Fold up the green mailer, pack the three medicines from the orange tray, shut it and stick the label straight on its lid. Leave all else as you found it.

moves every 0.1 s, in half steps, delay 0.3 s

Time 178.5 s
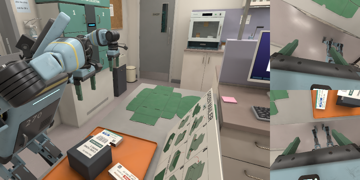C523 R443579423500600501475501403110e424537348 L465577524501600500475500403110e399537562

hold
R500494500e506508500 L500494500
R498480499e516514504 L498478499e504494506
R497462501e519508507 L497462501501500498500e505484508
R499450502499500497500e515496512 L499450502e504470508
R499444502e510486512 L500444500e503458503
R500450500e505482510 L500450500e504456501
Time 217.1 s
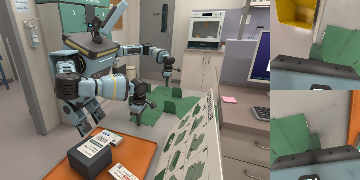C523 R505626427500600500459500409000e433560401 L567626560500600500459500409000e528560626

hold
R503496503503500499500 L500496496497502501500
R503490503505500498500 L500490496495502502500
R504480506508500496500 L500482496492500504500
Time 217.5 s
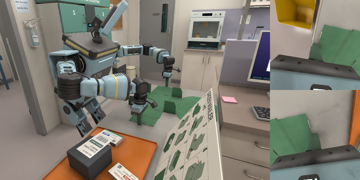C523 R506626428500600499458499409000e434560401 L567626558500600500459500409000e529560625

R504474508508500495500 L498476493490500503500
R505470510511500493500e489488496 L495470490490500505500
R508468514514500492500e489488496 L494466487487500506500
R510464519515500493500e493492497 L492464480485500507500
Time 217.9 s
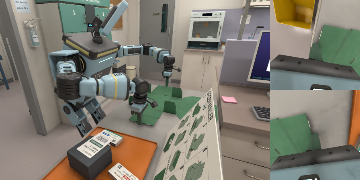C523 R506624429501600503458503409000e432559401 L567624558499600497458497409000e528560626

R512464524517498494500e496496499 L490464475482500508500
R515466529518498492500e496494499 L487466472482500508500
R516472532516500491500 L486472469485500507500
R516478532514500492500 L487478467485500505500
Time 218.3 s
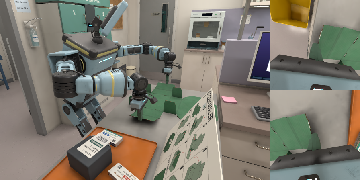C523 R507618430505599510458511410000e431557400 L566618556495599490459489410000e528559628

R515486529513500494500 L487486472487502506500
R505498508505500498500 L495500490497502503500
R494508487495500502500 L505510510505500498500e501494498
R487520472487500506500 L512522524511500493500e497492503
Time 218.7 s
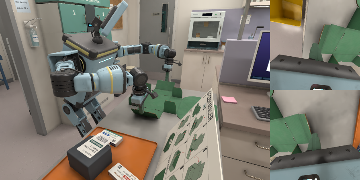C523 R509611435510597520459522412000e430556400 L564612551491597479460478411000e528558628

R483526466485500507500 L515528533515500493500
R480518456487500506500 L520520544513500494500
R478506451490500505500 L522506549510500495500
R485496467 L517496534
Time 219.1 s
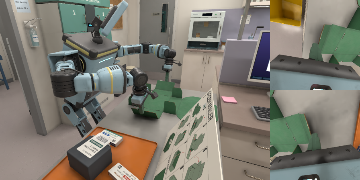C523 R508613434508598518459520411000e430556400 L564613553492598482459480411000e527557628

R494498487 L506498513
hold
hold
hold
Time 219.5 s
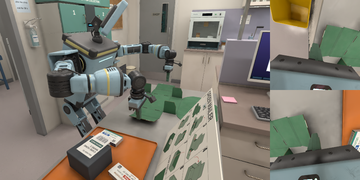C523 R504615425505599511459512410000e427556399 L568615561495599489459488410000e526557630

hold
L498498499
hold
hold
L499500502
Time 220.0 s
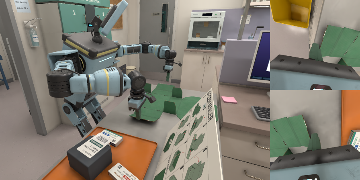C523 R505615425505599511458512410000e427556399 L568615561495599489459488410000e526557631

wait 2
R506460519502500501540 L489456479499502502540
R516424542504504500540 L475418459497506501540
R529424566509520503540 L452424450499530497540
R537452584517538511540 L434460454501556496540e508480479
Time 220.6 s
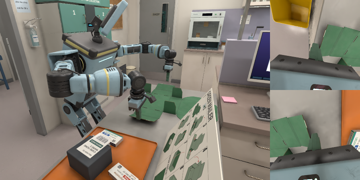C523 R505614425505599511458512410000e427556399 L568615561495599489459488410000e526557631

R545476596523554513540e562490528 L429484456502570494540e507486481
R548490599525562514540e559492531 L429496461502574494540e507488481
R551492602525564514532e558496532 L430496463500576494531
R551498602526564516500e558500534 L429500463502576494500
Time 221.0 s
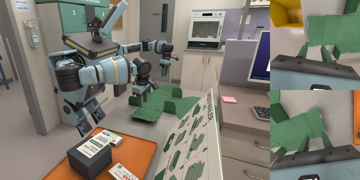C523 R511600441504598519441518421049e435552402 L557601551494599491435489425049e528552627

R551502602526564516500 L429504463502574494500
R552504601527564514500 L431500461502574494500
R552518601527564514500 L430500463502574494500
R552530601527564514500 L430504463503574493500
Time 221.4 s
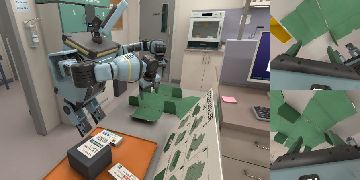C523 R522599463505594535410519461088e447551409 L541601543495600496404494471087e529550622

R555538599525564514500 L442518468502564494500e509496459
R552544594525562514500 L454528474501550496500e507502469
R542562576519550511500 L473520486501528498500
R528578551514534507500e526532527 L491508495500510500500
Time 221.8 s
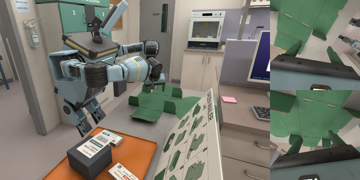C523 R533603484514587547401511509088e458554416 L527602535499600499403499525087e532550614

R514576525507518503500
R505566504 L500500500
R501548496
R499530497
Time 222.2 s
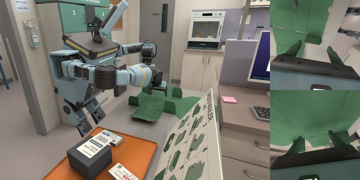C523 R541617499523582552409499541088e466559424 L522605532500600500409500542087e533551609

R500518500
hold
hold
hold
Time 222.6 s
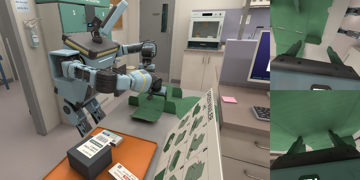C523 R541624499524581553409499542088e466564425 L522605532500600500409500542087e533551609

hold
L504500500
hold
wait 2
L505528493
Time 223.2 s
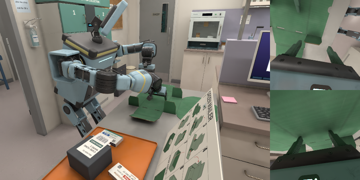C523 R541624499524581553409499542088e466565425 L522605532500600500409500542087e533551609

L507554488
L509562488
L512554492
L515530493
L521502491
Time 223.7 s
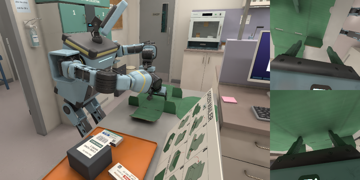C523 R541624499524581553409499542088e466565425 L523611531500600500409500542087e533554607

L521484491
L521478491
L525476490
L530474488
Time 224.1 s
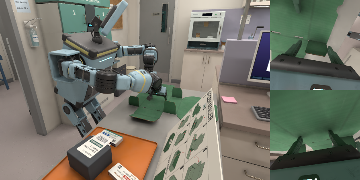C523 R541624499524581553409499542088e466565425 L525617529500600500409500542088e534558606

L535472485
L539472482e500478489
L528482487
hold
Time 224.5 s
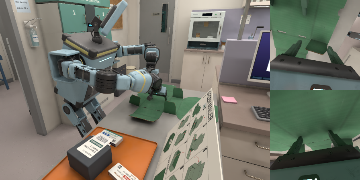C523 R541624499524581553410499543088e466565425 L529612527499600501409499542089e534556604

hold
hold
L528496489499502497500
L547490481499506497500
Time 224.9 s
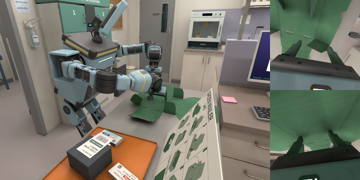C523 R541624499524581553410499543087e466565425 L533608525499600501409499542088e534553602

L558494477497506497500
L556502476497504497500
L553508477
L549514478
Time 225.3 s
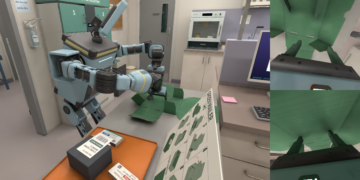C523 R541624499524581553410499543087e466565425 L538606523499600501410498544089e534552600

L541518481
L534520483
L531522486
L526522488
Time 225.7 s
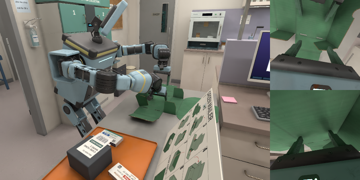C523 R541624499524581553410499543087e466565425 L548605519499600501411498545088e534553595

L515516493
hold
hold
hold
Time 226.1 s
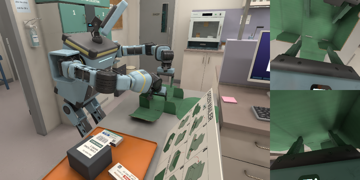C523 R541624499524581553410499543087e466565425 L554608516499600501411499545087e534554591

R496470505498500499460
R493422512498502499460
R491386518499504497464
R478396524498504499500 L499508502
R454428538e492440499
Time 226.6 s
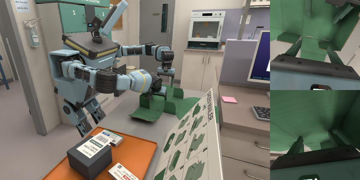C523 R540622500524582553410499543079e466564425 L554608516500600500411500546087e534555590

R433468554499502502500
R434510550
R449540539
R473560520
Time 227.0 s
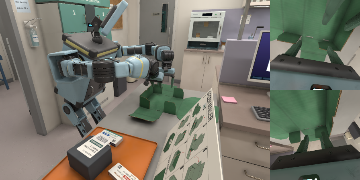C523 R535602505526582551411501545043e464550424 L554608516500600500411500545087e534555590

R492564505
R498542499
R500514500
R500502500
